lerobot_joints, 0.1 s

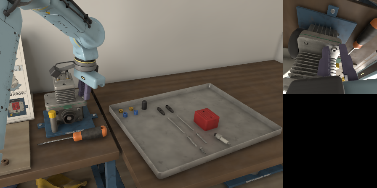R joints 17 39 -19 92 6 66 -2, 548 -245 104, 4 14 -99, -89 -45 -10, 17. Torso joints 476. Base. Camera -201 -146 507, 81 -33 -48, -36 -93 3
{"j1.pos": 17.0, "j2.pos": 38.5, "j3.pos": -19.3, "j4.pos": 91.6, "j5.pos": 6.0, "j6.pos": 66.2, "j7.pos": -2.0, "grip.pos": 24, "t1.pos": 475.7, "forward.pos": 0.0, "left.pos": 0.0, "turn_left.pos": 0.0}

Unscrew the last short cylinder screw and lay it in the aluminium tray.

{"j1.pos": 17.2, "j2.pos": 38.5, "j3.pos": -19.2, "j4.pos": 91.9, "j5.pos": 6.0, "j6.pos": 66.2, "j7.pos": -2.2, "grip.pos": 0, "t1.pos": 475.7, "forward.pos": 0.0, "left.pos": -0.1, "turn_left.pos": 0.0}
